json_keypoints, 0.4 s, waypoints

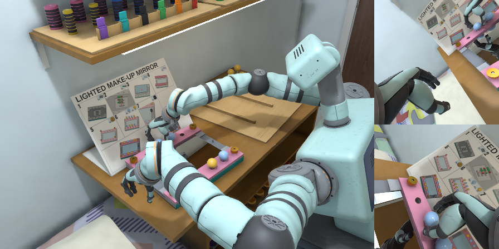R 658 156 64, 0 0 -100, 96 26 0, 44, tips 12 11 104, 17 67 105, 3 68 106. L 467 427 136, 0 -1 -100, -100 -8 1, 42, tips 12 -12 104, 18 -66 105, 3 -67 105. Base. Camera -12 802 754, 53 -64 -56, -79 -61 -5
{"right": {"points": [658.1, 156.3, 184.0, 627.6, 147.7, 64.0, 689.0, 164.4, 64.0], "thumb": [12.1, 11.3, 104.4], "index": [17.3, 67.1, 105.3], "middle": [3.0, 67.9, 105.6]}, "left": {"points": [467.9, 427.3, 256.3, 436.3, 424.1, 136.4, 498.3, 429.2, 136.1], "thumb": [12.4, -11.9, 104.5], "index": [17.7, -66.4, 105.3], "middle": [3.2, -67.2, 104.9]}, "base": [0.0, 0.0, 0.000]}

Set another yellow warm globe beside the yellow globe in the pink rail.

{"right": {"points": [658.0, 151.9, 204.9, 627.2, 143.3, 84.9, 689.1, 159.9, 84.9], "thumb": [12.2, 10.8, 104.4], "index": [17.2, 66.8, 105.2], "middle": [3.1, 68.1, 105.5]}, "left": {"points": [467.9, 427.2, 256.3, 436.6, 424.2, 136.4, 498.0, 429.2, 136.1], "thumb": [12.2, -12.8, 104.6], "index": [17.6, -66.4, 105.3], "middle": [3.2, -67.2, 105.0]}, "base": [-0.1, -0.1, 0.000]}
